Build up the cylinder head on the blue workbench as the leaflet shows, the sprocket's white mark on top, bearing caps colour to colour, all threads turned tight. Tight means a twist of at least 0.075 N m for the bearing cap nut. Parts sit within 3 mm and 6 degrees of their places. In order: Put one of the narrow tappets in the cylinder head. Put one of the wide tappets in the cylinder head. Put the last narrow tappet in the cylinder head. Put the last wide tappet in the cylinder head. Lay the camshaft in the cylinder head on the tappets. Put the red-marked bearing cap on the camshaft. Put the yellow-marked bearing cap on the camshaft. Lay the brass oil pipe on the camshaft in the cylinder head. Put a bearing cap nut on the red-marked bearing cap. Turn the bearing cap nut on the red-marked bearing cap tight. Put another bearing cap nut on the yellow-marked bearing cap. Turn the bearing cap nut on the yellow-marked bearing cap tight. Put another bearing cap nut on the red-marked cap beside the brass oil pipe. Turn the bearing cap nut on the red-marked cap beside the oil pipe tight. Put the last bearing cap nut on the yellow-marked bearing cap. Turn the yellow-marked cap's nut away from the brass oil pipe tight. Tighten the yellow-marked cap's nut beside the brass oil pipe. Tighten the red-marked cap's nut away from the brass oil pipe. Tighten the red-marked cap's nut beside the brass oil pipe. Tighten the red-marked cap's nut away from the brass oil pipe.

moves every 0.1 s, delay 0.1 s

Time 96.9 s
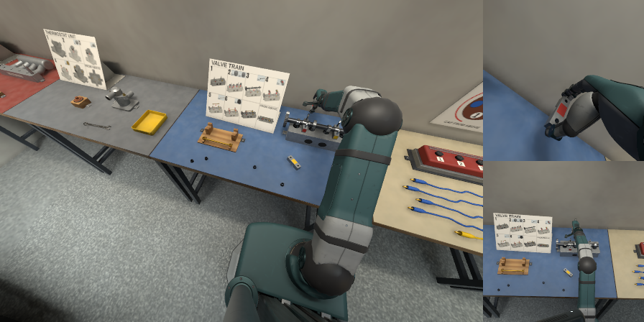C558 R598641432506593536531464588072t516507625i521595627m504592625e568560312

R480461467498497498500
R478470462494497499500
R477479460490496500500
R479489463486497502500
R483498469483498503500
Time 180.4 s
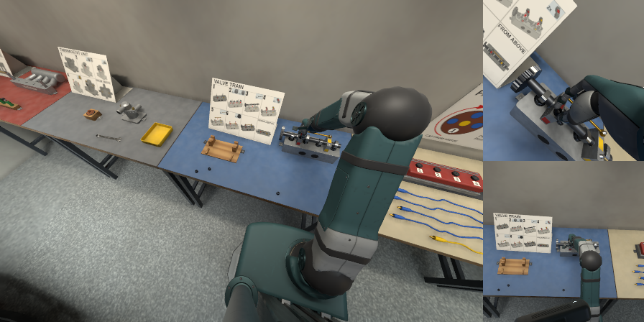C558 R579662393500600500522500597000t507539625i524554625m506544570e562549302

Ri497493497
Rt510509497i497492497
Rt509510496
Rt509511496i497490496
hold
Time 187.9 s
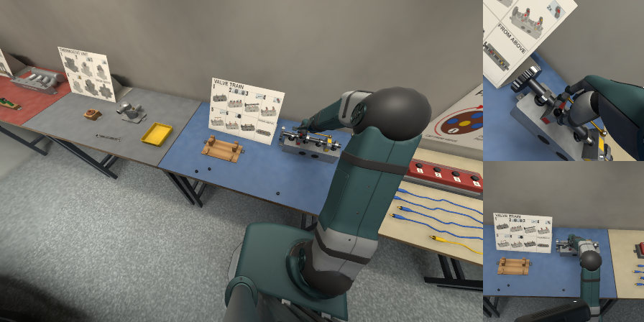C558 R579662393500600500522500597000t504537624i527556625m506544570e562549302

Rt510507499i496493498
hold
Rt510507498i497493497
Ri497492496
Rt510509497i497492496
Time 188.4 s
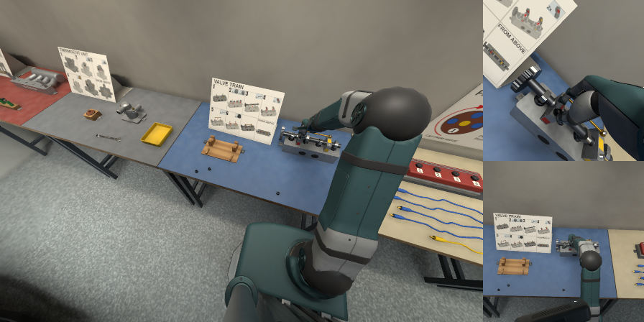C558 R579662393500600500522500597000t508537625i523555626m506544570e562549302

Rt510510496i497491496
Ri497490496
Rt509512496
hold
Rt504500500i499502500
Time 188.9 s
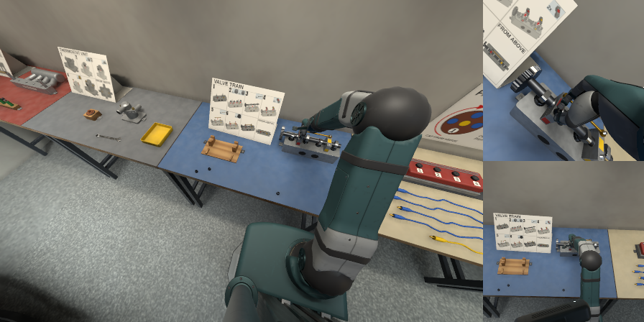C558 R579662393500600500522500597001t513535625i517557625m506544570e562549302

Rt502496500i499505500
Ri499505500
Rt497497500i502503500
Rt492500500i507500500
Rt488504500i510497500
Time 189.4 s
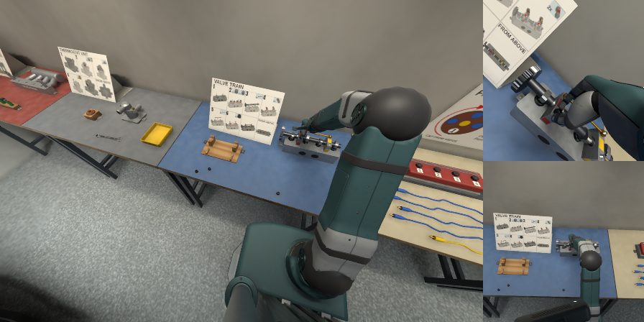C558 R579662393500600500522500597007t516531625i516562625m506544570e562549302

Rt490506500i510495500
Rt496507499i504494499
Rt504509499i498491498
Rt509511498i495488497
Rt510507499i495492498
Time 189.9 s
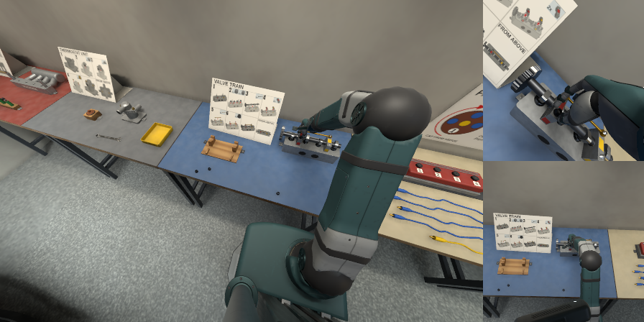C558 R579662393500600500522500597000t505538624i526555625m506544570e562549302

hold
Rt509507498
Rt509508498i497493497
Rt510509497i497492496
Rt510510496i497492496
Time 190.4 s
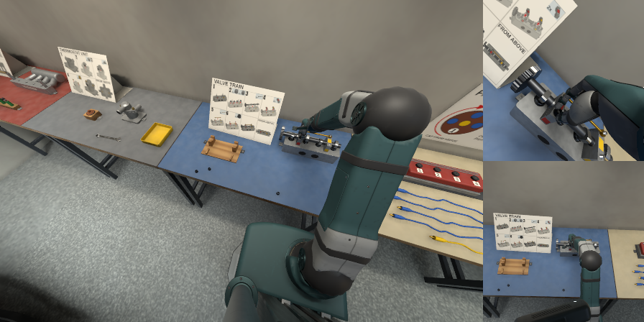C558 R579662393500600500522500597000t508537625i522555625m506544570e562549302

Ri497491496
Rt509512496i497490496
hold
Rt504500500i498501500
Rt503498500i500504500
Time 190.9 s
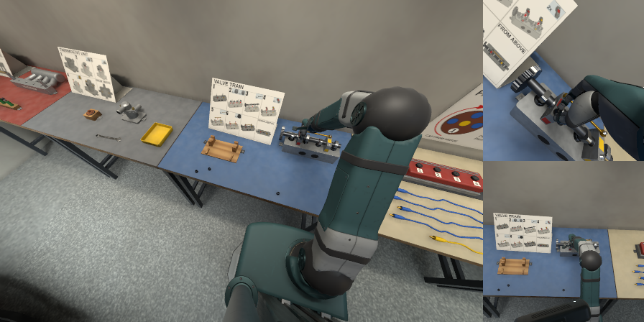C558 R579662393500600500522500597001t514535625i516557625m506544570e562549302

Rt502496500i499505500
Rt499497500i501504500
Rt494499500i505501500
Rt489502500i509498500
Rt488505500i510495500
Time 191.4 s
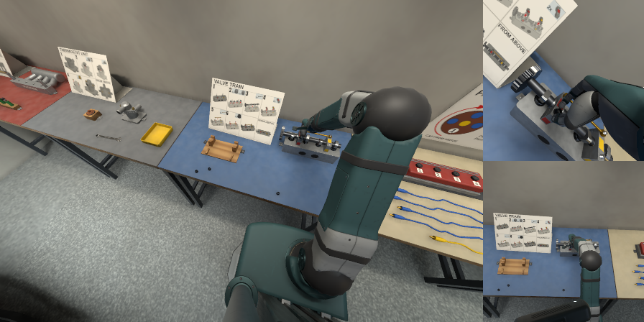C558 R579662393500600500522500597007t514531625i517563625m506544570e562549302

Rt493506499i506494499
Rt501509499i500492499
Rt508511498i496489497
Rt510511498i495489497
Rt510507499i496493498
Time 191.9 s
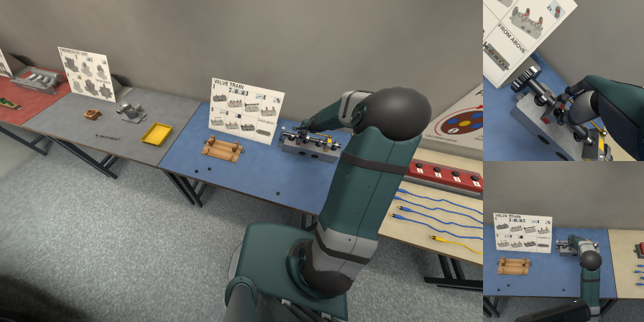C558 R579662393500600500522500597000t506539624i525554625m506544570e562549302

hold
Rt510507498i497493497
Rt510508497i497492496
Ri497492496
Rt510510496i497491496
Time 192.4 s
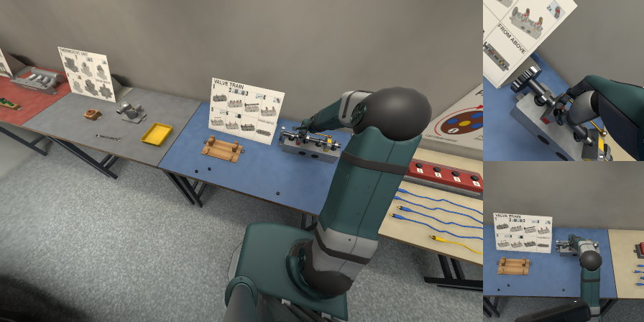C558 R579662393500600500522500597000t509537625i522556625m506544570e562549302

Rt509511496i497490496
Rt509512496
hold
Rt503499500i499502500
Rt502496500i499505500
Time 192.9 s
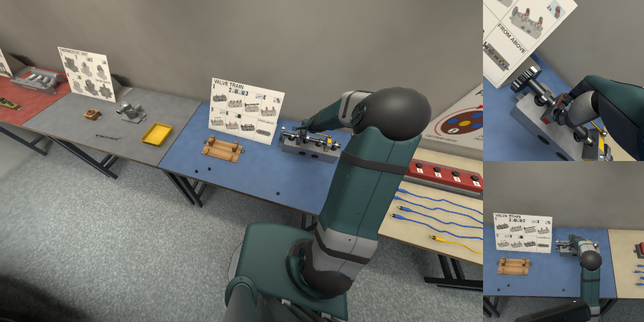C558 R579662393500600500522500597001t515535625i516557625m506544570e562549302

Rt501496500
Rt496498500i503503500
Rt491501500i508500500
Rt488504500i511497500
Rt491506500i508495500
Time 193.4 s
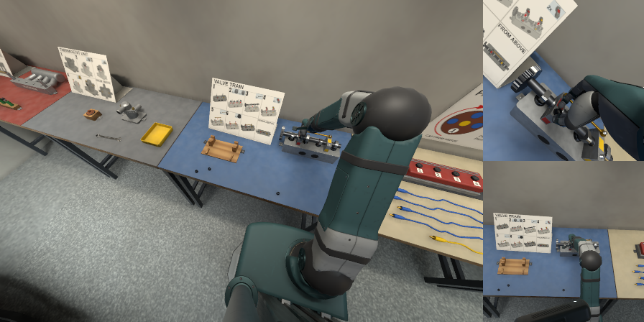C558 R579662393500600500522500597007t512531625i519562625m506544570e562549302

Rt498507499i503493499
Rt505510499i497490498
Rt509511498i495488497
Rt510507499i496493498
hold
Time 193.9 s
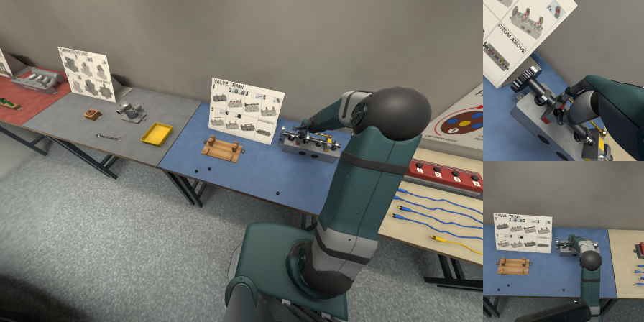C558 R579662393500600500522500597000t506539625i525554625m506544570e562549302

R500501500t510507498i497493497
Ri496493496
Rt509509497
Rt510510496i497492496
Ri497491496
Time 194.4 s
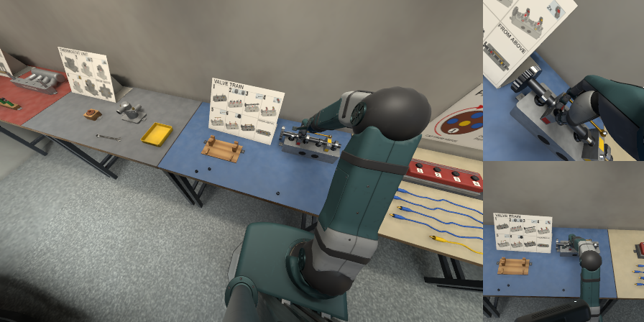C558 R579662393500600500522500597000t509536625i521556625m506544570e562549302

Rt509512496
hold
Rt503500500i499501501
Rt502497499i499504500
Rt502496500i499505500
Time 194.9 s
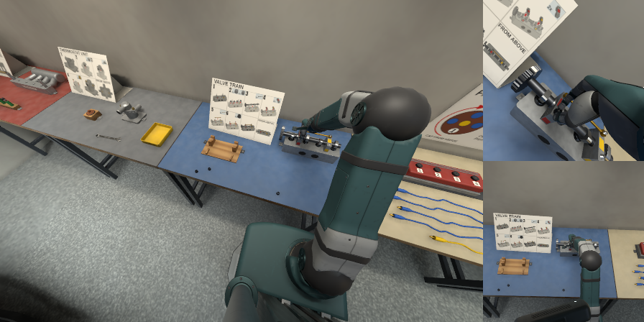C558 R579662393500600500522500597001t515535625i516559625m506544570e562549302

Rt499497500i502503500
Rt493499500i506501500
Rt489503500i510497500
Rt489505500i510495500
Rt495506500i505494500
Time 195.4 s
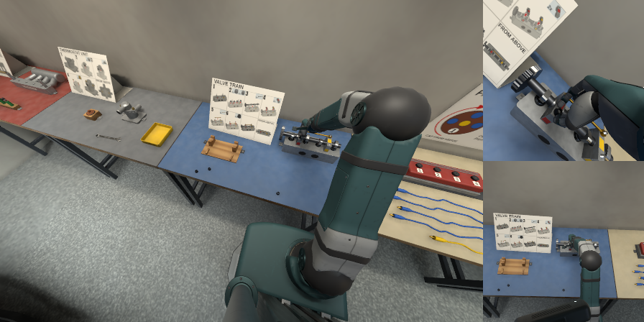C558 R579662393500600500522500597006t510532624i522562625m506544570e562549302

Rt502509499i499492498
Rt508511498i495489496
Rt509511498i495489497
Rt510507499i497493498
Ri497494498
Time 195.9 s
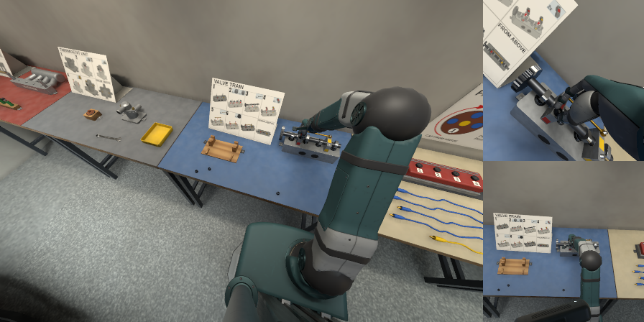C558 R579662393500600500522500597000t506539624i524554625m506544570e562549302

Rt510507498i497493497
Rt510508497i496493496
Rt510510496i496492496
Ri496491496
Rt509512496
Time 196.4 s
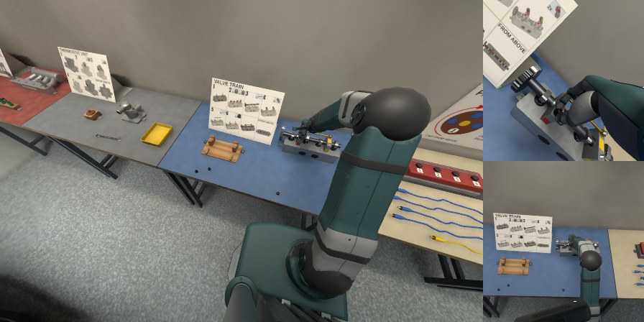C558 R579662393500600500522500597000t510536625i520556625m506544570e562549302

hold
hold
Rt503498500i499503500
Rt502495500i498505500
Rt500496500i499505500
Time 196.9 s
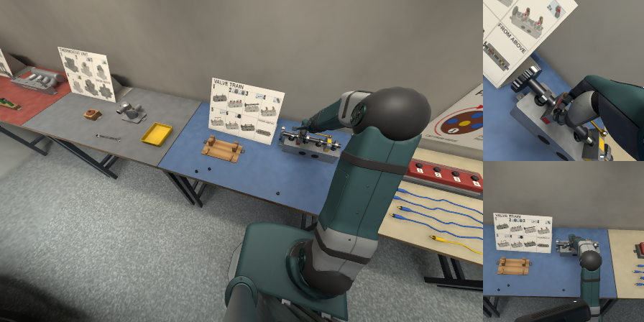C558 R579662393500600500522500597002t515534625i516558625m506544570e562549302

Rt495498500i504502500
Rt490502500i509499500
Rt489505500i511496500
Rt492506499i507494499
Rt499508499i501493499
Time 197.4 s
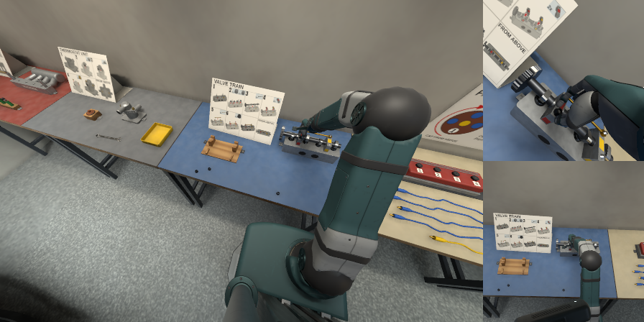C558 R579662393500600500522500597005t507533625i524561625m506544570e562549302

Rt506510499i496490498
Rt509511498i495489497
Rt510507499i496493498
hold
Rt510507498i497493497
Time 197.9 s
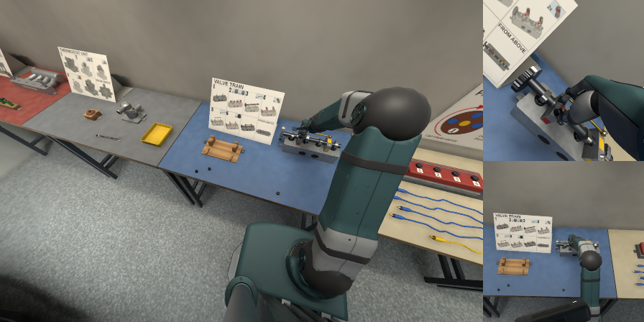C558 R579662393500600500522500597000t506539624i524554625m506544570e562549302

Rt510508497
Rt510509497i497492496
Rt510510496i497491496
Rt509511496i497490496
Rt508512496i498490496
